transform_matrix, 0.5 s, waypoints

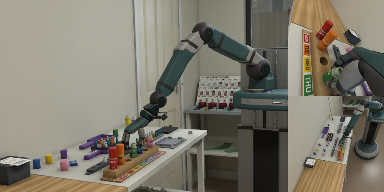R 578 -389 66, 5 -4 -100, 78 -62 7, 22, tips 15 28 124, 22 65 125, 5 65 125. Base. Camera 1925 463 487, -86 -50 -12, -50 86 -4
matrix: 0.619 0.784 0.052 0.578 0.786 -0.618 -0.041 -0.389 0.000 0.066 -0.998 0.066; gripper: 0.022; thumb: 0.015 0.028 0.124; index: 0.022 0.065 0.125; middle: 0.005 0.065 0.125
base: 0.000 0.000 0.000

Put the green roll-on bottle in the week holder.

matrix: 0.619 0.784 0.051 0.578 0.785 -0.618 -0.041 -0.389 0.000 0.066 -0.998 0.065; gripper: 0.039; thumb: 0.015 0.019 0.124; index: 0.022 0.074 0.125; middle: 0.004 0.074 0.125
